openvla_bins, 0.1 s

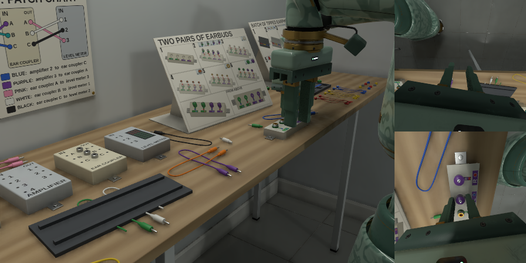R 284 -56 1184, 1 94 33, 88 15 -45, 26. L 177 -25 682, 1 94 34, -77 23 -59, 29. Base. Camera 405, 0 -94 -35

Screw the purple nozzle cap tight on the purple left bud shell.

128 128 128 128 127 128 24 128 128 128 128 128 128 68 128 128 128
